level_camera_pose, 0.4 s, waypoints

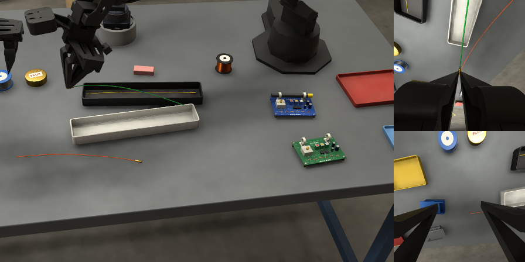R -369 653 832, -2 100 0, 99 2 12, 66. L -210 654 804, -36 92 -18, 41 -2 -91, 3. Camera 1657, 5 69 72, 100 -7 0
R408663458498600500599502512066 L448664451464592482541498409003

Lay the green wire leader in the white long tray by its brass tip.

R408663458498600501599502512066 L449684453463591481542498409000
